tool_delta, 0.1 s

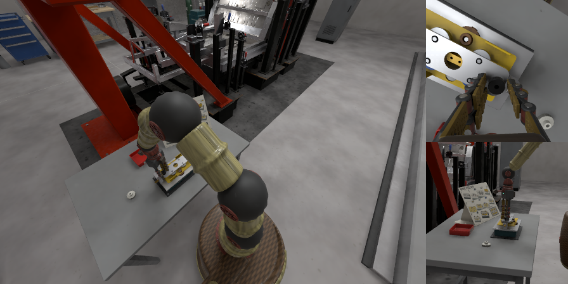R -299 792 419, 0 100 0, -25 0 -97, 36. Base. Camera 922, 0 77 64, 100 0 0

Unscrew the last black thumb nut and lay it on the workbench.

R501500500500499524483 B500500500
